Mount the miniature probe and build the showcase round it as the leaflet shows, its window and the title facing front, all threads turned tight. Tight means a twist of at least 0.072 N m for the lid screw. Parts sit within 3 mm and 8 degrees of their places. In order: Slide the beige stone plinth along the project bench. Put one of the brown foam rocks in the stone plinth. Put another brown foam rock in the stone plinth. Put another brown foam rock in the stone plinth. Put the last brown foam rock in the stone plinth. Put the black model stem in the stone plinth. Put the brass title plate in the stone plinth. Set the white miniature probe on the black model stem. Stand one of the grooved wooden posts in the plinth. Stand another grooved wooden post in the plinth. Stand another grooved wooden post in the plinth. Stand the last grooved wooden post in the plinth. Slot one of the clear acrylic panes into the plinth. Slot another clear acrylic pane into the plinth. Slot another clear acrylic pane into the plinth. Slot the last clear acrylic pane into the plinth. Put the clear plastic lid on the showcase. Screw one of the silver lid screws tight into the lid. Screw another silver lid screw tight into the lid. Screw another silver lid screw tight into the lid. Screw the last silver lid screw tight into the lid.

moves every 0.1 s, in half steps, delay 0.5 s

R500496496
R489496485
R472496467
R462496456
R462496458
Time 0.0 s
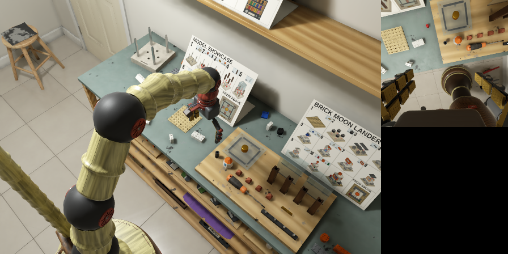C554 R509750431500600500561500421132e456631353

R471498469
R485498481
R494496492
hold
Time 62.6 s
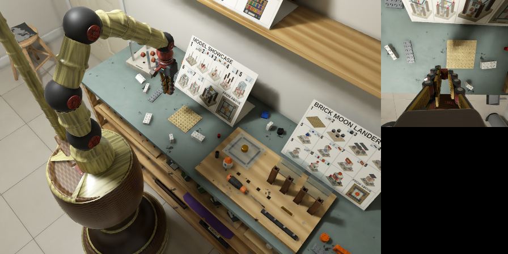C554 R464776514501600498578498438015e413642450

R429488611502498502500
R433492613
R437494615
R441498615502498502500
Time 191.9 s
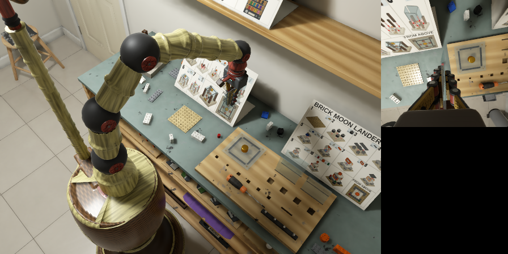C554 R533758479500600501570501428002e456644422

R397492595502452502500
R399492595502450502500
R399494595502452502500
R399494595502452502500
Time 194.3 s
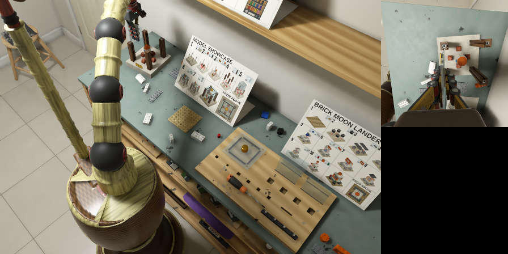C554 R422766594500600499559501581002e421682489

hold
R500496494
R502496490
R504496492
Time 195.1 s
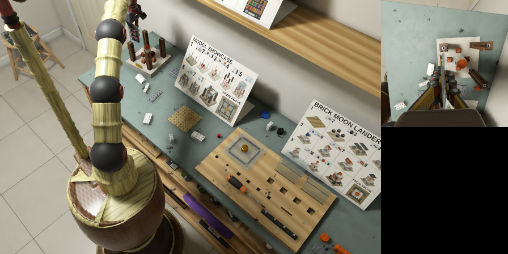C554 R422768594500600499558501582002e421682489

R500514494
R502518494
R500514496
hold
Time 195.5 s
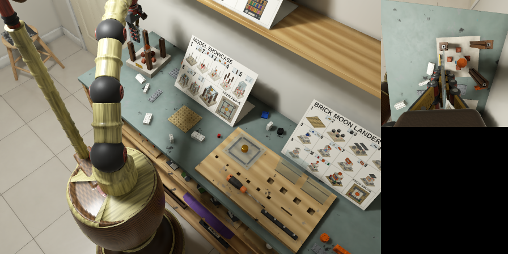C554 R423768594500600499558501582002e421682489

hold
hold
R500496496
R500502496
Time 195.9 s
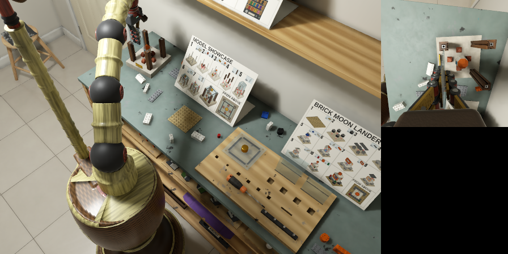C554 R423771594500600499558501582002e421683489

R500524496
R500550496
R500574496
R500582498
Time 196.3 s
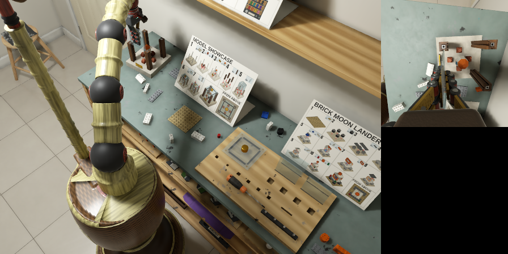C554 R423772594500600499558500582002e421683489

R500586496
R498584494
R498568496
R500550496
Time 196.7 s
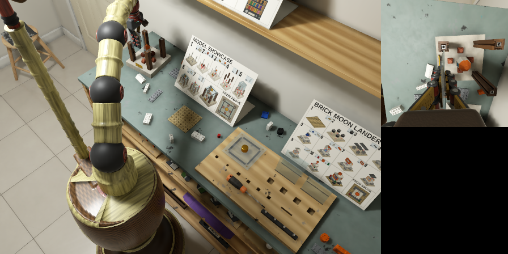C554 R423782594500600499558501582002e421686491

R500524496
R500504496
hold
hold
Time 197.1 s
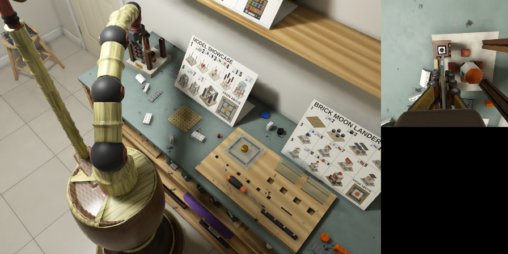C554 R423800594500600499558501582002e421693494

R500502496500500500510
R498502496500500500508
hold
hold
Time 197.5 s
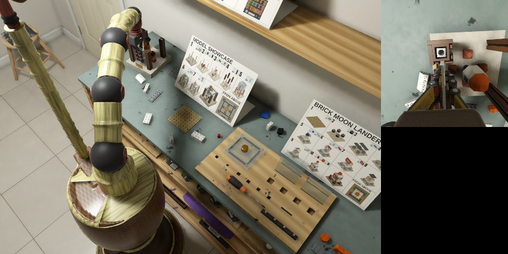C554 R423803594500600500558500582002e421695495

hold
R500492496
hold
hold
hold
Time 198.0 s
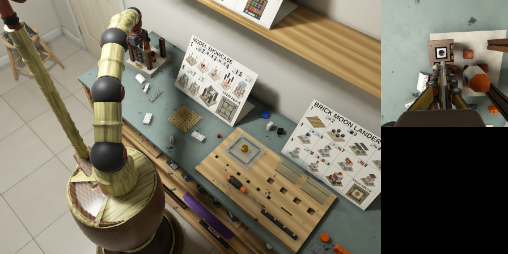C554 R423804594500600499558500582013e421695495

R500478498
R500456496
R500426496
R498406494500500500508
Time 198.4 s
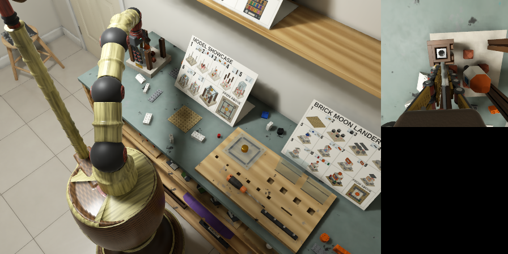C554 R423803593500600500558500582014e421695495

R498392496
R502392492500500500500
R525406473
R551424446
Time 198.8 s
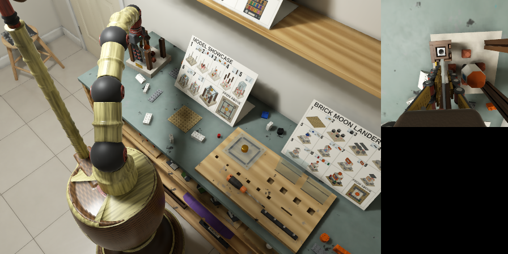C554 R423796594500600500558500582014e421691493

R578446420500502500500
R593462402
R601474395498502500500
R601482395498502500500
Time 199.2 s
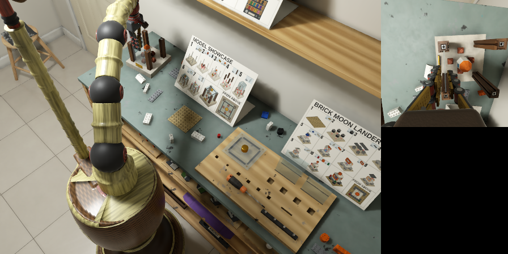C554 R425775592500600500558499582018e422681488

R601486397
R601490397498502500500
R601490395
R603490395498502498500
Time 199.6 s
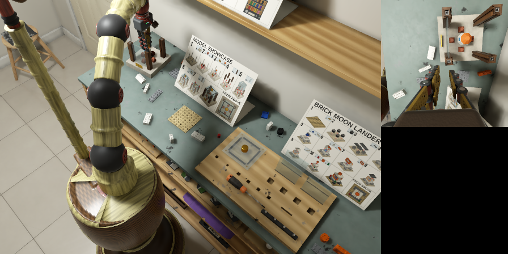C554 R443767573500600501559499581022e430665472

R603492395498502498500
R603492395498504498500
R601494395
R601494395
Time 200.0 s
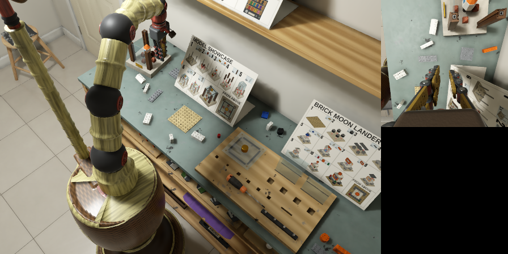C554 R464765552499600501560500580022e437655457

R603496395498502498500
R605496395
R603498395498502500500
R603498395498502500500
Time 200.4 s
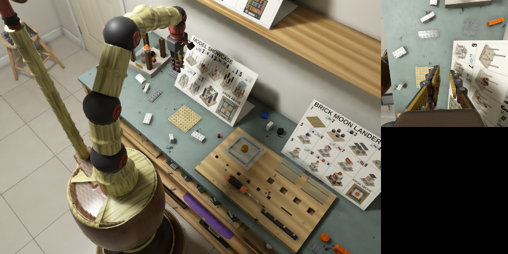C554 R485764530500600501561499579022e443649444

R603498395498504498500
R603498395
R603500395498502498500
R605500395498502498500
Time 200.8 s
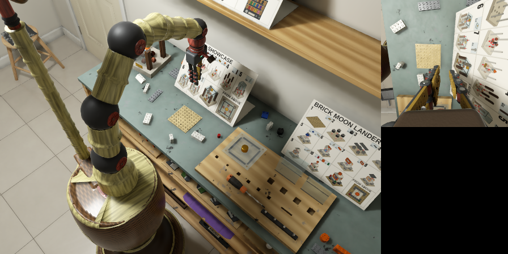C554 R506764509499600501562500578022e449646434

R605502395
R605502395498502498500
R603502393498504498500
R603502393
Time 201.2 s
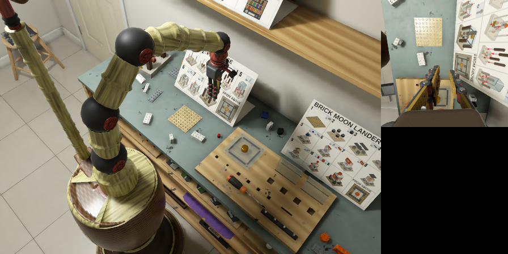C554 R527764487499600501564500577022e456646426

R603502395498502498500
R605504395498502498500
R605506395
R603506395498502498500
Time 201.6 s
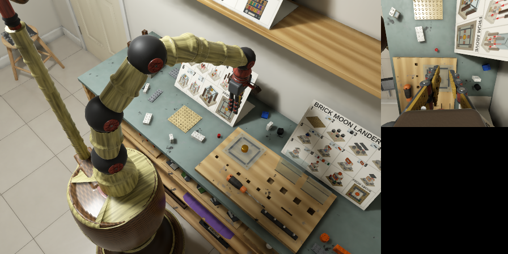C554 R548764466499600501565500576022e465648421

R603506397
R603508397498502498500
R603510397498502498500
R603512397
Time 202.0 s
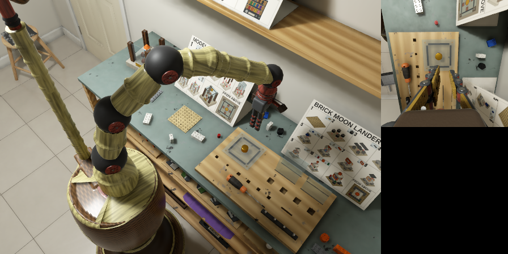C554 R570766444499600501566500575022e478653415

R601514397498502496500
R599518398
R599524400500502498500
R593532404500502498500
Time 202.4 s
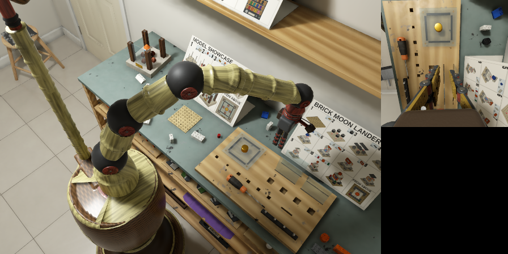C554 R591768423499600500567500574022e493662407

R574542425
R546546452498502496500
R521538479
R504522494
